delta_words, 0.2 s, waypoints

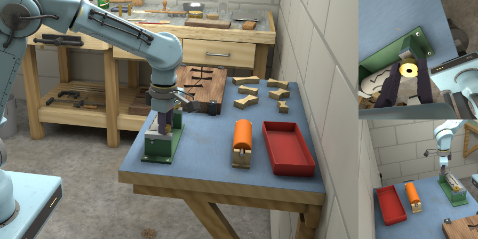R -26 479 991, 0 100 0, -45 0 -89, 27. Camera 571, 1 42 91, 100 -3 0

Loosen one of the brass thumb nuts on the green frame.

R left 1 up 1 away 1 tipaway 1 open 11
